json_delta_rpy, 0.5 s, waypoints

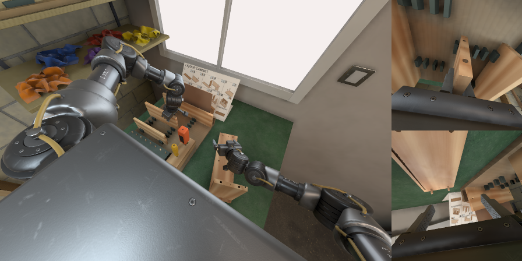R 508 111 110, 64 51 -58, -59 81 6, 110. L 461 479 119, -1 33 -94, -100 -3 0, 15. Base. Head 34 55. Camera 110 41 762, 47 32 -82, 56 -83 0

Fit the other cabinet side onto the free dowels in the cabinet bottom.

{"right": {"position": {"x": -0.3, "y": -0.2, "z": 0.2}}, "left": {"position": {"x": 3.0, "y": -5.8, "z": 69.0}, "rotation": {"roll": -1.1, "pitch": -0.4, "yaw": 0.3}, "grip": 0.00}}
